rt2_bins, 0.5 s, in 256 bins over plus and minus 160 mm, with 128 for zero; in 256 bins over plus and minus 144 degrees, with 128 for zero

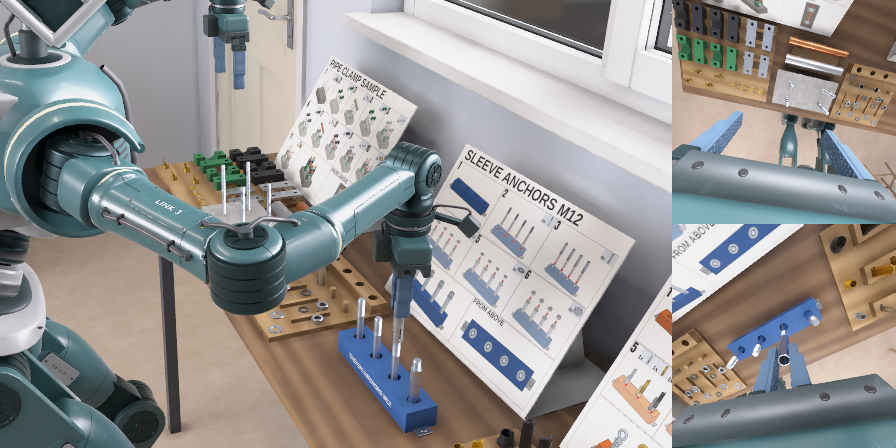R 455 -382 917, -1 0 -100, -27 -96 0, 14. L 402 253 1089, 0 0 -100, 0 -100 0, 110. Base. Camera -84 -1330 1547, 38 82 -42, 92 -40 4

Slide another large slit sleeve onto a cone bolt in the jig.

0 129 127 107 128 128 128 255 128 128 128 128 128 128 0 128 128 128
